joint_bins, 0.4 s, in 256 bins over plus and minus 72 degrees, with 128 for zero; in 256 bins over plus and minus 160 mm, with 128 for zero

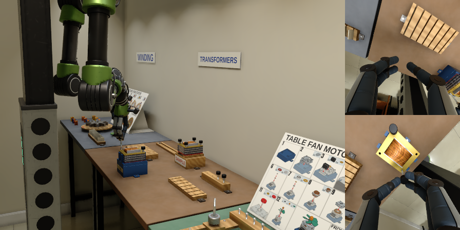R joints -64 -21 118 -12 -64 -160, 227 35 988, -5 -6 -100, -70 -71 8, 7, tips 0 -11 145, 12 13 146, -12 13 146. L joints 38 -17 117 39 -111 84, 305 320 1001, -5 -1 -100, 35 -94 -1, 17, tips 0 17 146, 12 -16 147, -12 -16 147. Torso joints 833. Base. Camera -216 -1375 1340, 44 88 -17, 90 -44 2

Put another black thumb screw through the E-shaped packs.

128 128 126 128 130 129 0 128 128 128 128 128 128 128 128 128 128 128 128 128 128 128 35 128 128 128 128 128 128 128 128 128 128 128 128 128
